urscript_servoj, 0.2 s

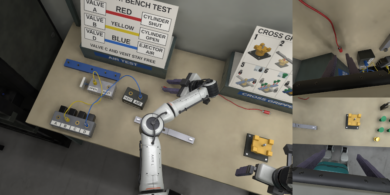R joints 128 23 -85 107 -50 97 -91, 301 -46 1118, 0 0 -100, 0 -100 0, 128. L joints 86 28 -95 64 51 -105 -63, 603 389 901, 8 70 -71, -99 11 0, 36. Torso joints 317. Base. Camera 130 309 2024, 31 13 -94, 39 -92 1
servoj([2.2419, 0.3928, -1.4811, 1.8644, -0.8711, 1.6977, -1.5943]) # right
rq_move(0) # right
servoj([1.5095, 0.4884, -1.6569, 1.1222, 0.8887, -1.8363, -1.0937]) # left
rq_move(183) # left
set_torso([0.317])
set_base([0.000, 0.000, 0.0000])

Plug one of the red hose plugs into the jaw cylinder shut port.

servoj([1.4897, 0.4817, -1.6589, 1.1100, 0.8809, -1.8205, -1.0855]) # left
set_base([0.000, 0.000, -0.0001])
